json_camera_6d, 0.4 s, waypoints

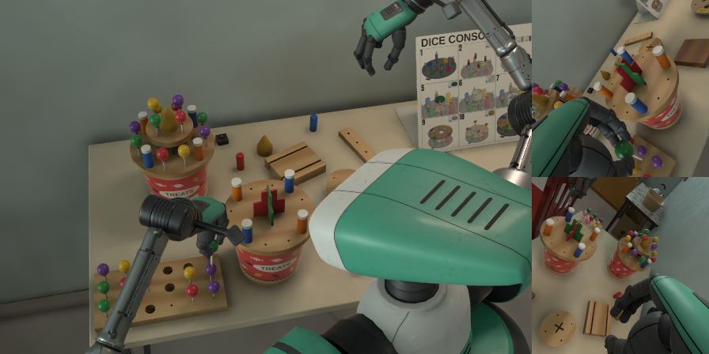R 234 -230 1263, 1 68 73, -98 16 -13, 22, tips 15 28 125, 24 65 126, 7 65 126, -10 40 66, -22 40 59. L -98 122 1109, 0 68 73, -33 69 -64, 17, tips 15 -31 124, 24 -62 125, 6 -63 125, -10 -42 57, -22 -41 51. Base. Camera 1126, 0 -68 -73
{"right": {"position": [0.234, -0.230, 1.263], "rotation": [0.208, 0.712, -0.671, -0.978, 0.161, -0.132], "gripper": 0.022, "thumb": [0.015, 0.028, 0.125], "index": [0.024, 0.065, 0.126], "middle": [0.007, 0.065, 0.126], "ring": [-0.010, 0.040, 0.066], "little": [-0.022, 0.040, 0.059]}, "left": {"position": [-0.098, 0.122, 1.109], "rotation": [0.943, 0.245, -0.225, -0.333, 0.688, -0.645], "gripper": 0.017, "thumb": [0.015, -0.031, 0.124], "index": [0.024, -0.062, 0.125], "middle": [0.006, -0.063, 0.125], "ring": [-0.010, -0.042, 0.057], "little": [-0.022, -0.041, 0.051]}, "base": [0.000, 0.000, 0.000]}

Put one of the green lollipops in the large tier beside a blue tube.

{"right": {"position": [0.234, -0.230, 1.264], "rotation": [0.208, 0.712, -0.671, -0.978, 0.160, -0.133], "gripper": 0.022, "thumb": [0.015, 0.028, 0.125], "index": [0.024, 0.065, 0.126], "middle": [0.007, 0.065, 0.126], "ring": [-0.010, 0.040, 0.066], "little": [-0.021, 0.040, 0.059]}, "left": {"position": [-0.001, 0.089, 1.128], "rotation": [0.941, 0.245, -0.234, -0.339, 0.692, -0.637], "gripper": 0.003, "thumb": [0.016, -0.043, 0.120], "index": [0.023, -0.057, 0.123], "middle": [0.005, -0.056, 0.122], "ring": [-0.010, -0.042, 0.056], "little": [-0.021, -0.042, 0.051]}, "base": [0.000, 0.000, 0.000]}
